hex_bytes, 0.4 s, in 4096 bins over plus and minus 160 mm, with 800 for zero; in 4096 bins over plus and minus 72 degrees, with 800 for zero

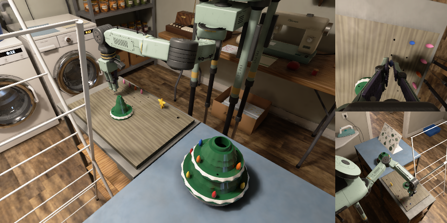R -255 514 822, 0 100 0, 56 0 83, 11. Base. Camera 591, 0 63 77, 100 -1 0

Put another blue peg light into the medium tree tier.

4207675BB80280271DF30800800800
